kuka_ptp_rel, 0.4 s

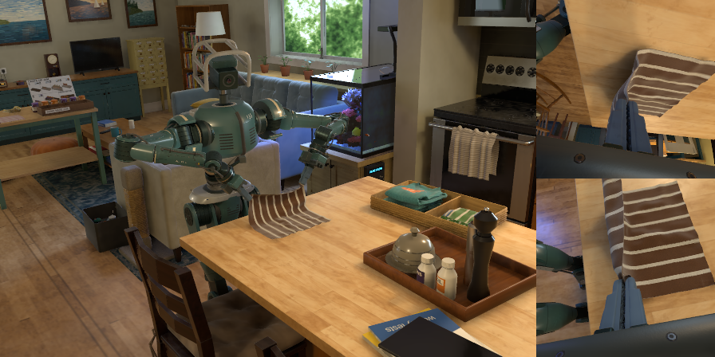R joints 112 65 -119 127 112 -44 139, 368 -134 116, 7 61 -79, 100 -2 7, 2. L joints 69 64 -70 125 100 -63 -37, 375 129 115, 4 -60 -80, 100 -3 7, 2. Torso joints 459. Base. Camera 1922 -1151 843, -77 55 -33, 60 80 -5

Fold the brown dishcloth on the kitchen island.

R: PTP_REL {A1 -2.70, A2 -5.90, A3 1.70, A4 -10.61, A5 10.18, A6 -4.24, A7 -6.07}
R: GRIP(5.1)
L: PTP_REL {A1 1.16, A2 -6.46, A3 -0.17, A4 -11.51, A5 4.91, A6 -5.93, A7 -3.58}
L: GRIP(0.0)
SET_torso({t1 1.2})
